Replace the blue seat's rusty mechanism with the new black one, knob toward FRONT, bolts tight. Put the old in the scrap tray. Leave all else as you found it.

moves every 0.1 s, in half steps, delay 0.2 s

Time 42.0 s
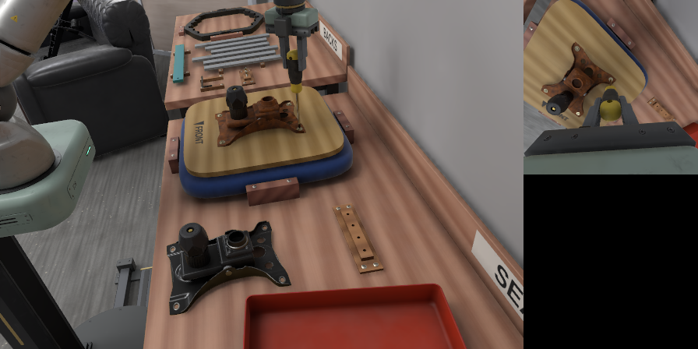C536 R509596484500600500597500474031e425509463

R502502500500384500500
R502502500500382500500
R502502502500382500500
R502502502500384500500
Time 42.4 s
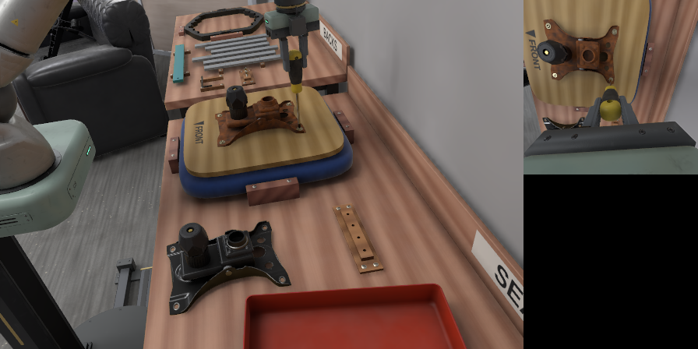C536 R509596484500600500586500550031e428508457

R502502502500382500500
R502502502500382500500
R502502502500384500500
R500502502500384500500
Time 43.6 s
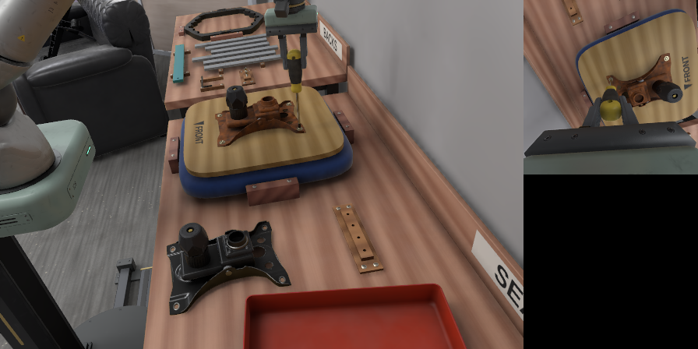C536 R509595485500600500400500492031e435509441

R498502498500382500500
R500502498500382500500
R500502498500382502500
R500502498500382500500
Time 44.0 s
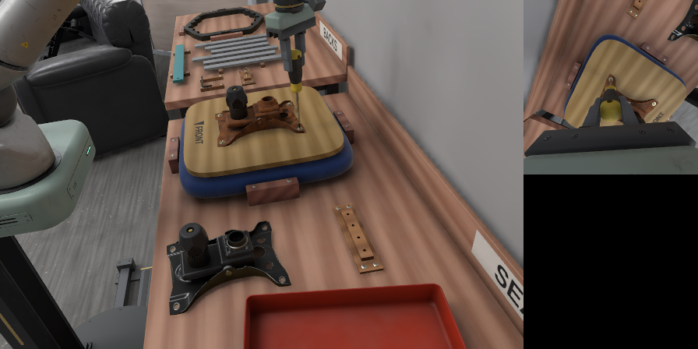C536 R509595484500600500454500411031e438511435

R500502498500384500500
R500502498500392500500
R500502500500432500500
R500502500500476500500
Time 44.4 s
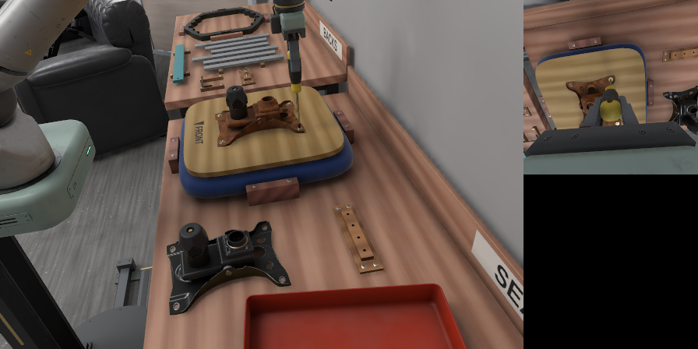C536 R509595484500600500527500404031e440514429

hold
hold
R500494500
R500488500500508500500
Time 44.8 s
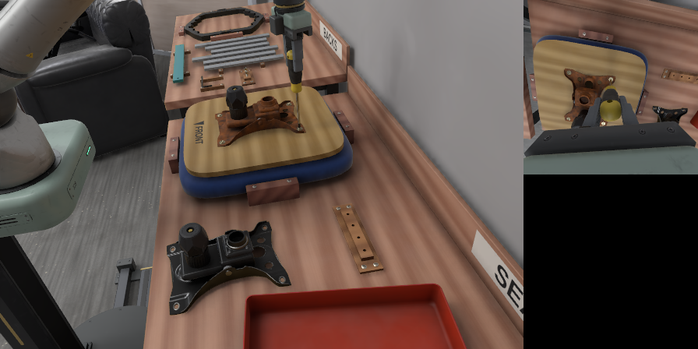C536 R509595484500600500537500407031e441514429

R500488500500550500500
R500496502500596500500
R500498502500614500500
R500498502500616500500
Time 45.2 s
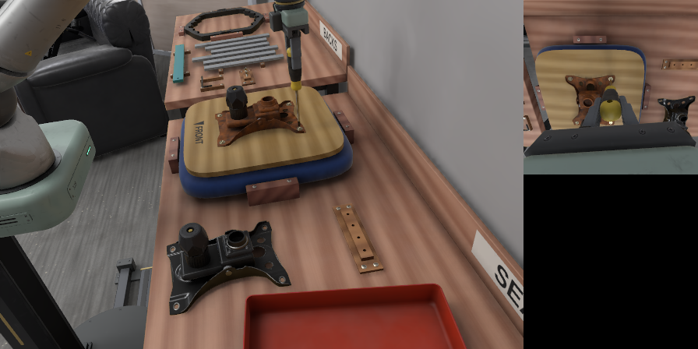C536 R509594484500600500500500400031e439512431

R500498502500618500500
R502500502500618500500
R502500500500616500500
R502500500500616500500
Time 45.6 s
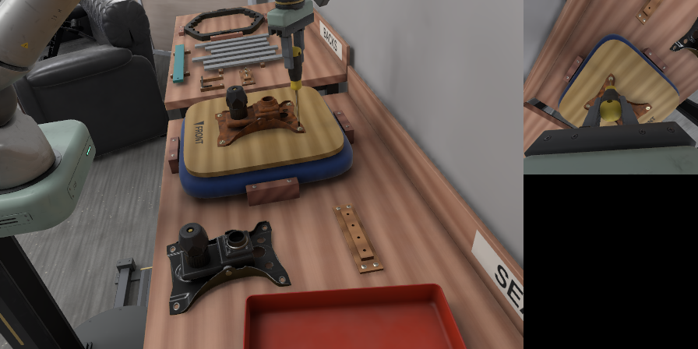C536 R509594484500600500422500437031e436509437

R502498502500618500500
R500498502498618500500
R500500500498618500500
R502500498500616500500
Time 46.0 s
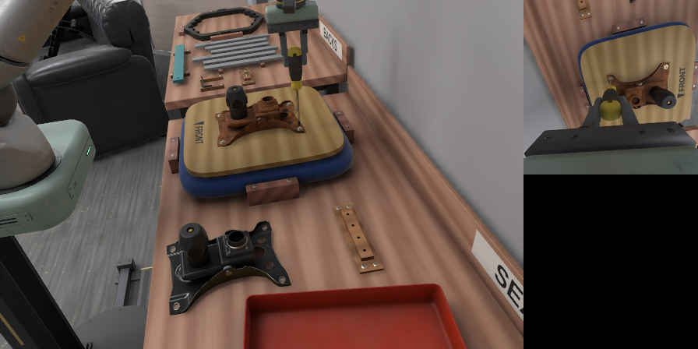C536 R509594485500600500405500532031e434508443

R502500498500616500500
R502500498500618500500
R500500500500618500500
R500498498500618500500
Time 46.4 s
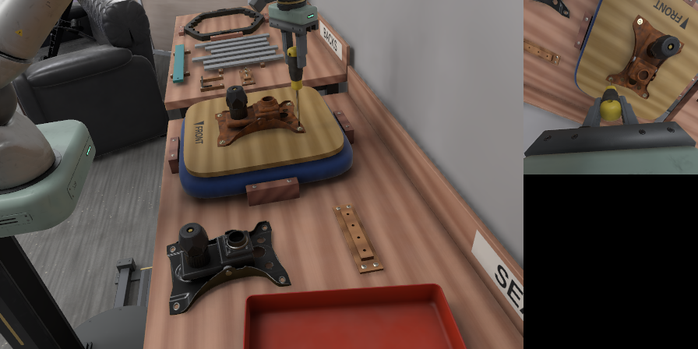C536 R510594484500600500456500590031e432507448

R500498498500616500500
R500500498500616500500
R498500498500618498500
R498500498500618500500
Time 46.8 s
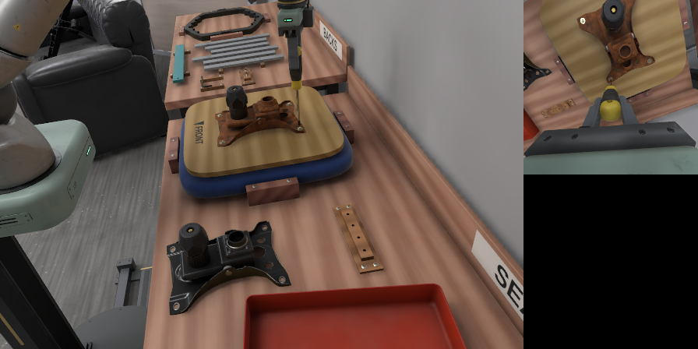C536 R510594484500600500542500591031e429507454

R498498498500616500500
R500500498500616500500
R498500500500618500500
R498500500500618500500
